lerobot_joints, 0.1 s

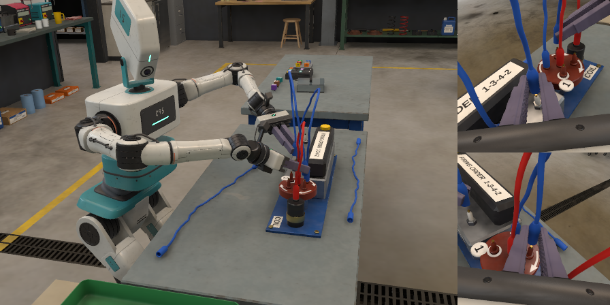R joints 97 30 -100 77 -63 25 -25, 675 15 169, 49 73 -47, 84 -54 3, 18. L joints 107 64 -110 118 -131 26 50, 590 160 168, 76 -49 -43, -54 -84 0, 18. Torso joints 258. Base. Camera 1158 -1350 826, -44 81 -38, 88 47 -4
{"right_j1.pos": 97.2, "right_j2.pos": 29.7, "right_j3.pos": -100.0, "right_j4.pos": 77.2, "right_j5.pos": -62.6, "right_j6.pos": 24.8, "right_j7.pos": -24.7, "right_grip.pos": 14, "left_j1.pos": 106.8, "left_j2.pos": 63.9, "left_j3.pos": -110.2, "left_j4.pos": 118.3, "left_j5.pos": -130.8, "left_j6.pos": 25.9, "left_j7.pos": 50.5, "left_grip.pos": 14, "t1.pos": 257.7, "forward.pos": 0.0, "left.pos": 0.0, "turn_left.pos": 0.0}

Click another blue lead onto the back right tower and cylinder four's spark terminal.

{"right_j1.pos": 94.1, "right_j2.pos": 30.9, "right_j3.pos": -99.4, "right_j4.pos": 78.7, "right_j5.pos": -63.9, "right_j6.pos": 20.3, "right_j7.pos": -27.1, "right_grip.pos": 0, "left_j1.pos": 95.9, "left_j2.pos": 66.4, "left_j3.pos": -103.7, "left_j4.pos": 119.7, "left_j5.pos": -148.5, "left_j6.pos": 23.1, "left_j7.pos": 61.0, "left_grip.pos": 0, "t1.pos": 257.8, "forward.pos": 0.1, "left.pos": 0.0, "turn_left.pos": 0.0}
